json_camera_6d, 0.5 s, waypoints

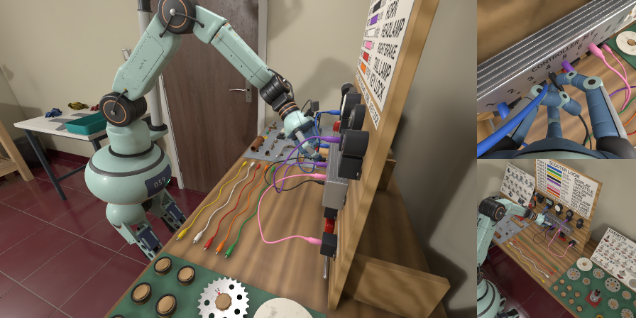R 230 -6 612, 46 85 -28, -87 49 5, 18, tips 0 28 102, 9 3 142, -13 0 144. Base. Camera 1305, -4 -88 -48
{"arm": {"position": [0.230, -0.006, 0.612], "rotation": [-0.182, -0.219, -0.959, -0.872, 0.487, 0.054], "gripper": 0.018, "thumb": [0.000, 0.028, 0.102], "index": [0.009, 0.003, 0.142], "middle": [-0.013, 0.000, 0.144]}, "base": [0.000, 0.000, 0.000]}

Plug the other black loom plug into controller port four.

{"arm": {"position": [0.232, -0.005, 0.611], "rotation": [-0.183, -0.218, -0.959, -0.871, 0.488, 0.055], "gripper": 0.028, "thumb": [0.000, 0.028, 0.101], "index": [0.017, 0.008, 0.141], "middle": [-0.021, 0.005, 0.143]}, "base": [0.000, 0.000, 0.000]}
